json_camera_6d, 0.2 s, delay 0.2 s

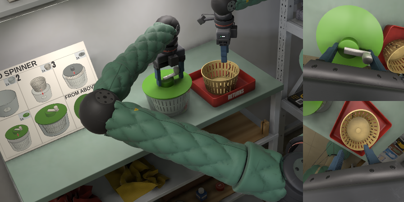R 271 -172 1742, 11 80 59, 21 -60 77, 57. L 68 -83 1740, 7 80 59, 88 -33 34, 82. Camera 1963, -11 -80 -60
{"right": {"position": [0.271, -0.172, 1.742], "rotation": [-0.971, -0.036, 0.236, 0.210, -0.599, 0.772], "gripper": 0.057}, "left": {"position": [0.068, -0.083, 1.740], "rotation": [-0.465, -0.500, 0.731, 0.883, -0.330, 0.335], "gripper": 0.082}}

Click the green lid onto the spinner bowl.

{"right": {"position": [0.271, -0.172, 1.742], "rotation": [-0.971, -0.036, 0.236, 0.210, -0.599, 0.773], "gripper": 0.057}, "left": {"position": [0.072, -0.082, 1.741], "rotation": [-0.465, -0.500, 0.731, 0.883, -0.329, 0.336], "gripper": 0.074}}
